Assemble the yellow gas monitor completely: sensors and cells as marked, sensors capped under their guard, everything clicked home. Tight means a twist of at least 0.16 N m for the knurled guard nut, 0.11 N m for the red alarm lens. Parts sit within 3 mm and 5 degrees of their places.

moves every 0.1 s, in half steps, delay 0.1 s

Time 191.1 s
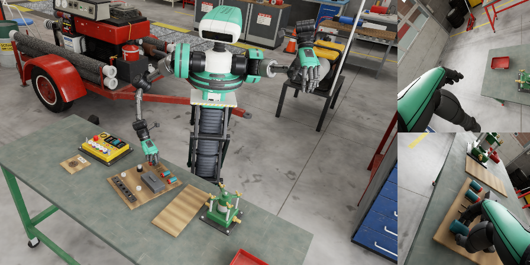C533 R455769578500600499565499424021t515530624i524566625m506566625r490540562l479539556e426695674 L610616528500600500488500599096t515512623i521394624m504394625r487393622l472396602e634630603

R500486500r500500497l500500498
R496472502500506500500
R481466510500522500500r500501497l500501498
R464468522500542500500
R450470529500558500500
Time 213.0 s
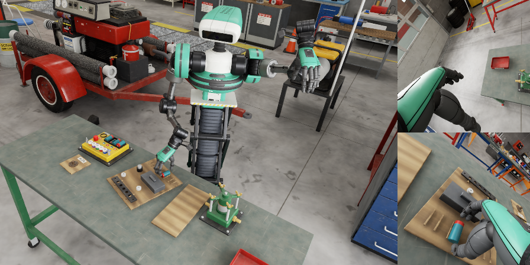C533 R473766555500600499423499436060t515509624i524584626m507584626r490540566l479539559e468722654 L610616528500600500488500599096t515512623i521394624m504394625r487393622l472396602e634630603

R501514502t500512500i500488500m500488500
R501506502t500501500i500500499m500499499
Rt500506499i499498499m500498498r500500499l500500499
R500502500t501515498i499494499m500494498r500500497l501500498
Rt501522496i499489499m499489498l501501497
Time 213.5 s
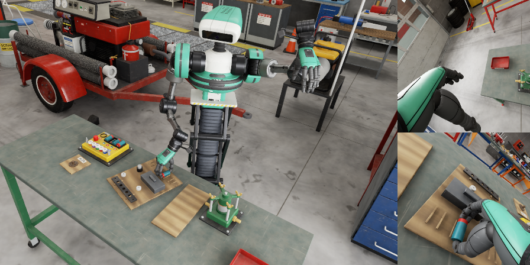C533 R473769555500600499423499436046t515516624i524578625m507577625r490540565l478539559e469722655 L610616528500600500488500599096t515512623i521394624m504394625r487393622l472396602e634630603

Rr500500497
Rt502522495i499488498m500489497r500500497l501501497
R500498500r500500497
R500488500r500500497l500500498
R496474502r500500497l500500498
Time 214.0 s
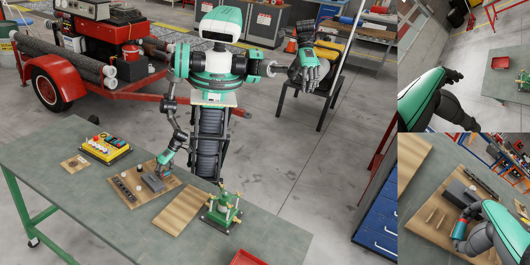C533 R474769555500600499423499436044t515518624i524577625m507576625r490540561l479540555e469722655 L610616528500600500488500599096t515512623i521394624m504394625r487393622l472396602e634630603

R480464513
R461462528500496500500r500501498l500501498
R441464543500494500500
R428468552500492500500
R421474556500492500500r499501499l500501499e439476565
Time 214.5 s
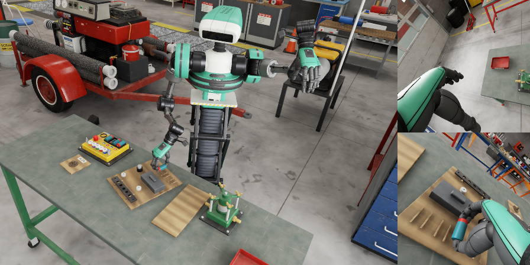C533 R464760562500600499425499434044t515518624i524577625m507576625r491541558l479541552e460720664 L610616528500600500488500599096t515512623i521394624m504394625r487393622l472396602e634630603

R419478557500492500500
R418480558501492502500
R418482558501492502500r500501499
R419484557500492500500
R420484559500492500500
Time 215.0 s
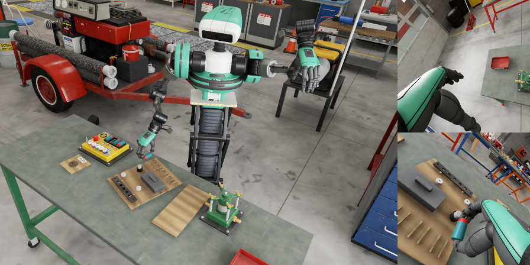C533 R442754577500600499431499428044t515518624i524577625m507576625r490542557l478542551e447710683 L610616528500600500488500599096t515512623i521394624m504394625r487393622l472396602e634630603

R419486560501492502500
R416488559501492502500
R416490559500492500500
R419492560500492500500
R419492560501492502500
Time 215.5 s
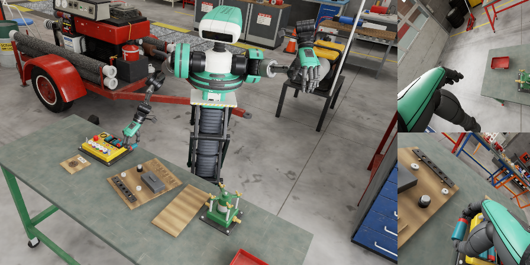C533 R421751592500600499437499423044t515518624i524577625m507576625r490542556l478542551e442697699 L610616528500600500488500599096t515512623i521394624m504394625r487393622l472396602e634630603

R418494558501492502500e498460542
R418498558500492500500e519486531
R420502559500492500500e534510520
R431506553500494500500e529512512
R441512543501494502500e518510504
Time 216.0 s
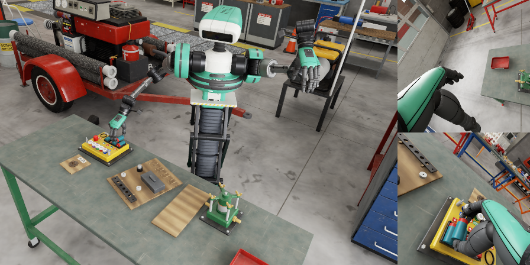C533 R399751607500600499443499418044t515518624i524577625m507576625r490542556l478542551e446694707 L610616528500600500488500599096t515512623i521394624m504394625r487393622l472396602e634630603

R459514529e513510500
R478518519e512512496
R493512508e508510498
Re502504499
hold
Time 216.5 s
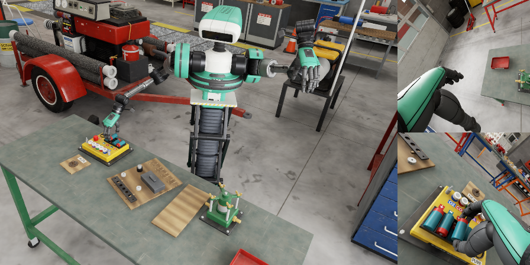C533 R391754613499600499445499417044t515518624i524577625m507576625r490542556l478542551e448696706 L610616528500600500488500599096t515512623i521394624m504394625r487393622l472396602e634630603

R500498500500498500500
hold
hold
R498506501
R498512501
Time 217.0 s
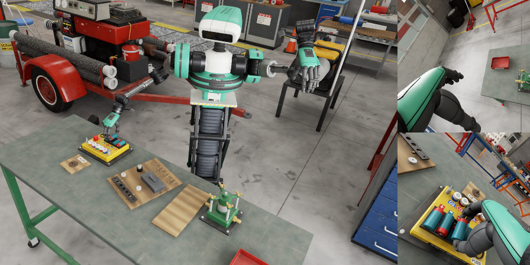C533 R391754613499600499445499416044t515518624i524577625m507576625r490542556l478542551e448696706 L610616528500600500488500599096t515512623i521394624m504394625r487393622l472396602e634630603

R500514500
R500512500
R500512500
R500510500
R500508500
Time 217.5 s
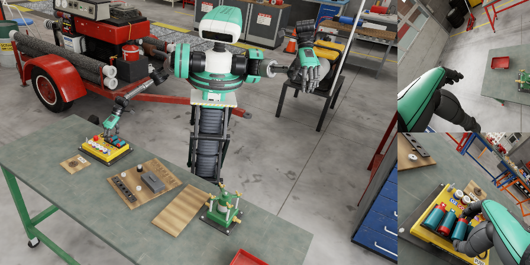C533 R391758613499600499445499416044t515518624i524577625m507576625r490542556l478542551e448697705 L610616528500600500488500599096t515512623i521394624m504394625r487393622l472396602e634630603

hold
R501502502
R502502504
hold
hold
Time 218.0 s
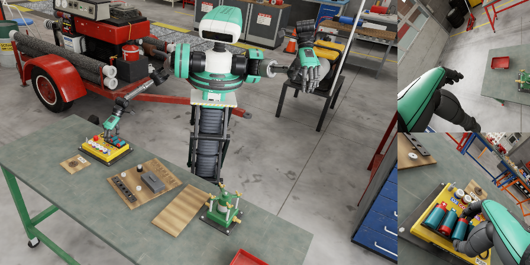C533 R391759613499600499445498416044t515518624i524577625m507576625r490542556l478542551e448697705 L610616528500600500488500599096t515512623i521394624m504394625r487393622l472396602e634630603

hold
R501500502t500511498i499494499m500494499
R501498502t500499500i500499500m500499500
Ri500501500m500501500
Rt500498500i500501500m500501500
R501498502t500498500i500502500m500502500
Rt500497500i500502500m500503500
R500496500t500495500i500504500m500505500r500499503l500499501
R500494500l501497503
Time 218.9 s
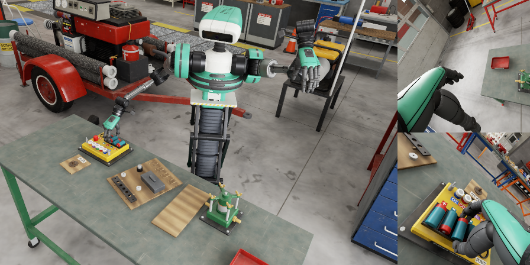C533 R391759613499600499445499416051t515514624i524580625m507580625r490542556l478542551e448697706 L610616528500600500488500599096t515512623i521394624m504394625r487393622l472396602e634630603

R499484498t500498500i499502500m500502500r500497505l501498505
R498474496i499500500r500499506
R491472487m500499500
R484478475r500501503l500500502
R473490458r500500502
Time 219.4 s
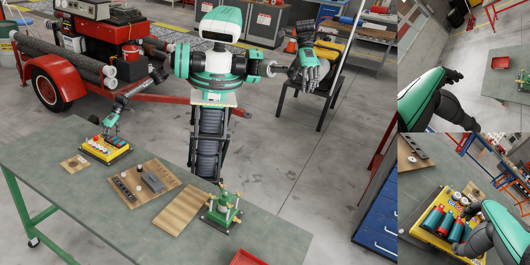C533 R390754612499600499445499416057t515511624i523583625m507583625r490540563l479539556e447696706 L610616528500600500488500599096t515512623i521394624m504394625r487393622l472396602e634630603

R469502451r500500502l500500502
R479508466l500500502
R493512488
R501514502
R503516505
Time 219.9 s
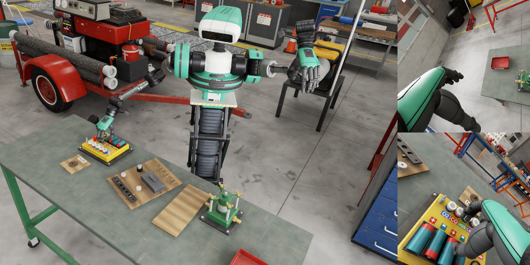C533 R385755603499600499445499416056t515512624i523583625m507582625r490540566l478539559e441698698 L609616528500600500488500599096t515512623i521394624m504394625r487393622l472396602e634630603

R503520505
R501522506
R501524506t500499501
R501528506
hold
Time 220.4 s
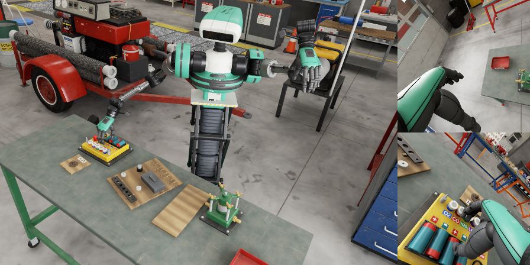C533 R386755604499600499445499416055t514512624i523583625m507582625r490540566l478539559e441698697 L611616529499600500488500599096t515512623i521394624m504394625r487393622l472396602e634630603

Rt501498501
hold
Rt502497501
R499526507
R498518505
R497506504t502501500i500497500m500497500
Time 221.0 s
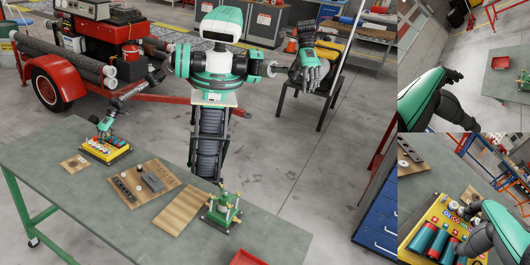C533 R386755604500600500445500416055t514513624i523583625m507582625r490540566l478539559e440698697 L610616529499600500488500599096t515512623i521394624m504394625r487393622l472396602e634630603

R498494501t501507500i500492500m500492500
R504482495t500511500i500488500m500488500
R523474479498504501500t500511500i500489500m500489500
R546476459498506501500t500503500i500498500m499499500
R565482440498508501500t500510498i500495499m499496499r500501498l501500498
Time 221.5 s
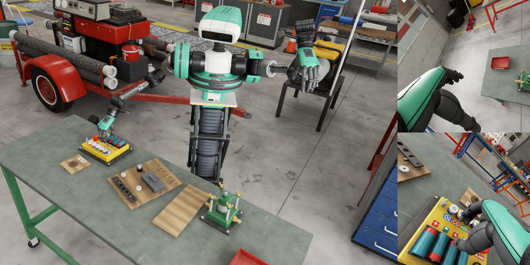C533 R388752601500600500444499417033t515523625i523570625m507570625r490540566l478539559e441698697 L609616529500600500488500599096t515512623i521394624m504394625r487393622l472396602e634630603

R576490430500508500500t500502500i500498500m500498500r500501500l501500500
R579492423500508500500t500505499i500496499m500496499
R579494423500510500500t500498501i500500501m500499501r500500501l500500501
R578496426500510500500
R579498428500508500500
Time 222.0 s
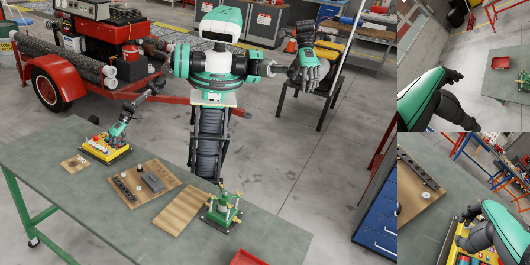C533 R411749580499600499436499423028t515526624i524569626m506568625r490541566l479539559e444708684 L609616528500600500488500599096t515512623i521394624m504394625r487393622l472396602e634630603

R581500427500508500500e510526433
R583500426499508498500
R581502427499508498500
R581504427500508500500
R581506427500510500500
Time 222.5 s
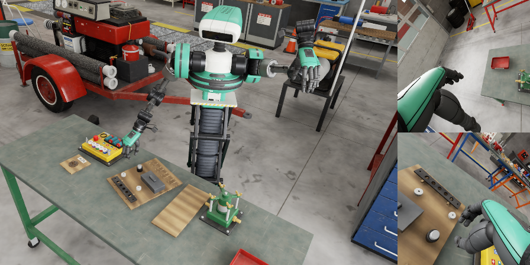C533 R430750563499600499431499428028t515525625i524569626m506568626r490541566l479539559e448714669 L610616528500600500488500599096t515512623i521394624m504394625r487393622l472396602e634629603

R579508428500510500500
R579510428500508500500
R577512429500508500500
R570516437500506500500
R557520449500506500500
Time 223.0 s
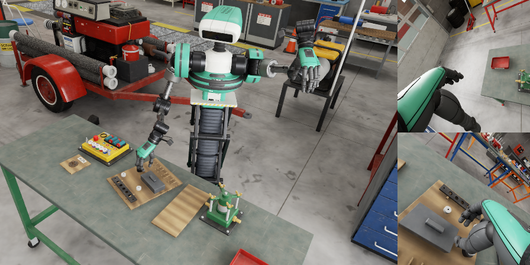C533 R453753542499600500425499434028t515525625i524569626m506568626r490541566l479539559e462719644 L610616528500600500488500599096t515512623i521394624m504394625r487393622l472396602e634630603

R538522466
R522520481499502498500
R508512493
R502504499
hold
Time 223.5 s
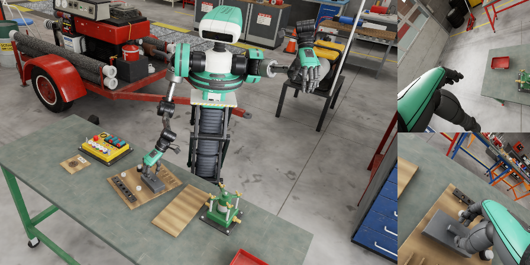C533 R459757537500600500423500436028t515525625i524569626m506568626r490541566l479539559e467718639 L610616528500600500488500599096t515512623i521394624m504394625r487393622l472396602e634630603

hold
R498506501
R496514502498502501500
R496520502
R499524503t500504500i500495500m500496500
R499520503t500506500i500493500m500494500
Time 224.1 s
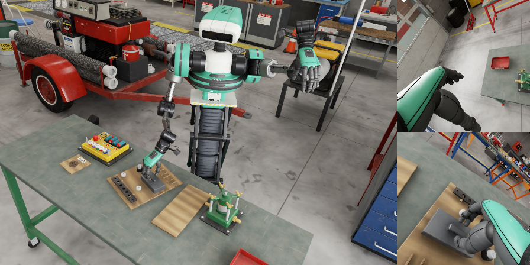C533 R458760537499600499423499436028t515525625i524569626m506568626r490541566l479539559e467719639 L610616528500600500488500599096t515512623i521394624m504394625r487393622l472396602e634630603

R500514500i500493500
Rt500505500i500493500m500494500
Rt500505500i500493500m500494500
Rt500505499i500494499m500494499
Rt500503500i500498499m500498499
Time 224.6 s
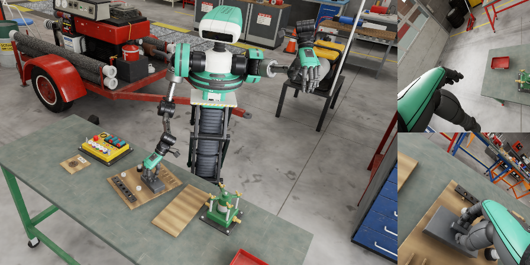C533 R458763537499600499423499436013t515532625i524560626m506560626r490541566l479539559e467719640 L610616528500600500488500599096t515512623i521394624m504394625r487393622l472396602e634630603

R501502502t500509498i499494498m500496498r500500499
Rt502517494i498491496m500493496r500500497l500500498
Rt502522491i498487495m499490495
Rr500500497l501500497
R500498500t502522492i497487496m499489496r500500497
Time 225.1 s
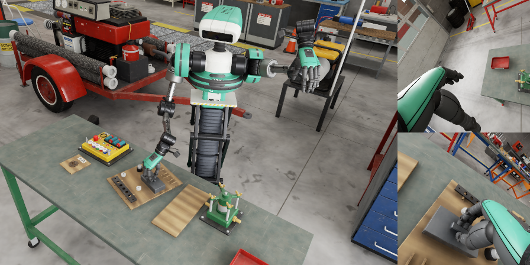C533 R458763538499600499423499436009t515534624i524557626m506558625r490541563l479539558e467719640 L610616528500600500488500599096t515512623i521394624m504394625r487393622l472396602e634630603

R500486500l501501498
R497472504t503522492i497488496r500500497l500500498e488498499
R486458517500498500500
R471450534500496500500m500490495r500500497l500500498
R452450553500494500500
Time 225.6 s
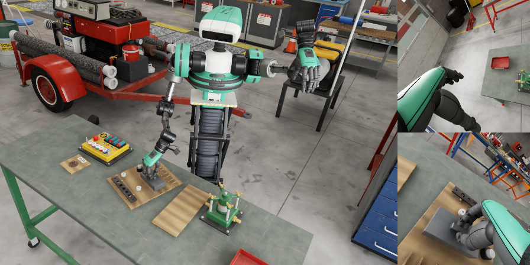C533 R457758539499600499423499436009t515534624i524557626m506558626r490540560l479539555e465719641 L610616528500600500488500599096t515512623i521394624m504394625r487393622l472396602e634630603

R436458571500492500500r500501497l500501498
R429466579500492500500
R428470582500492500500
R428474582500492500500r499501499l500501499
R428478582500492500500
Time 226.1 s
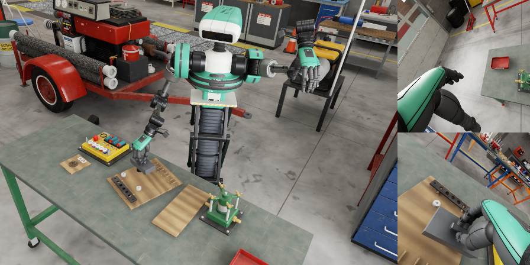C533 R439746559499600498428498430009t515534624i524557626m506558626r491541557l479540552e451717664 L609616528500600500488500599096t515512623i521394624m504394625r487393622l472396602e634630603

R428482582500490500500
R428484582500490500500
R427486583500492500500
R428490585501492502500
R428492585501492502500e495460580
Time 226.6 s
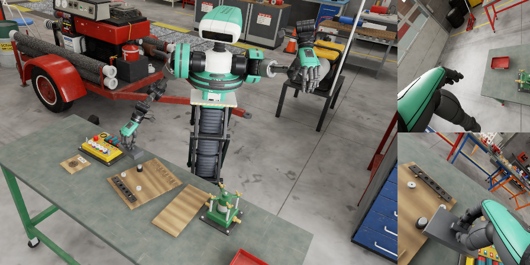C533 R422742579500600498434498425009t515534624i524557626m506558626r490542556l478541551e447710683 L610616528500600500488500599096t515512623i521394624m504394625r487393622l472396602e634630603

R428494585500492500500
R428498585500492500500
R428502582500492500500
R437506573500492500500
R449512562501494502500
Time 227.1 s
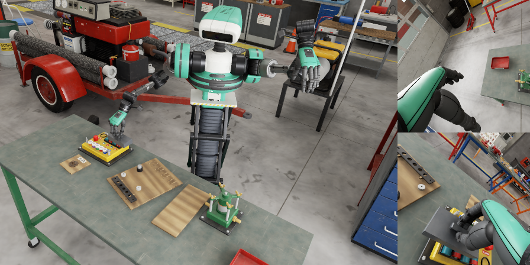C533 R401742603500600497441497419009t515534624i524557626m506558626r490542556l478541551e448698704 L610616528500600500488500599096t515512623i521394624m504394625r487393622l472396602e634630603

R466516541501496502500
R481518524
R492512511
R497506504500500500500
R500500500
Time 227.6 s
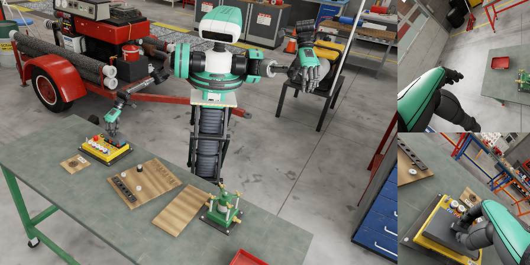C533 R394746611499600497443497418009t515534624i524557626m506558626r490542556l478541551e449696707 L610616528500600500488500599096t515512623i521394624m504394625r487393622l472396602e634630603

hold
hold
hold
R495510498500500496500
R489520497500500491500t504522492r500501499
R488522495501500490500
